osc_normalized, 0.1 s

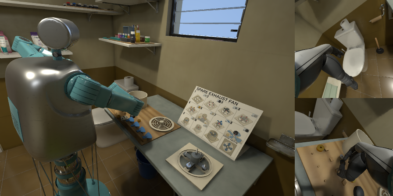R 489 71 44, 1 0 -100, 98 21 1, 7, tips 18 31 107, 18 61 108, 6 44 68. L 366 447 156, 0 0 -100, -91 -42 0, 96, tips 15 12 123, 21 -106 124, 4 -106 125. Base. Camera -194 -767 627, 69 59 -42, 66 -75 4

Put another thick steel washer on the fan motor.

[-0.011, -0.173, 0.016, 0.006, 0.002, -0.130, 1.00, 0.000, 0.000, 0.000, 0.000, 0.000, 0.000, 0.000, 0.000, -0.006, 0.000, 0.000, 0.000, 0.000, 0.000, 0.000, -1.00, 0.000, 0.000, 0.000, 0.000, 0.000, 0.000, 0.000, 0.000, 0.000, 0.000, 0.000, 0.000]
